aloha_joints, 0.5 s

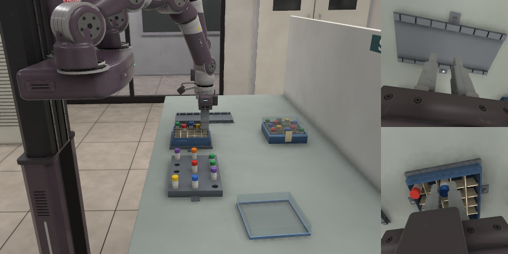R joints -44 63 18 71 0 28 45, 389 134 67, 0 0 -100, 0 -100 0, 16. L joints 32 58 2 107 0 14 -123, 387 396 106, -1 0 -100, 100 -1 -1, 26. Torso joints 880. Base. Camera 330 -1056 510, 0 94 -35, 100 -1 -1
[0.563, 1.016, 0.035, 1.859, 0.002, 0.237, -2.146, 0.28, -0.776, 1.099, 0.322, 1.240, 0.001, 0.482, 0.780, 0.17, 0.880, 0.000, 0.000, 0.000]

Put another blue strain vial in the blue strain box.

[0.563, 1.017, 0.034, 1.857, 0.002, 0.239, -2.146, 0.28, -0.776, 1.131, 0.321, 1.215, -0.002, 0.474, 0.782, 0.33, 0.880, 0.000, 0.000, 0.000]
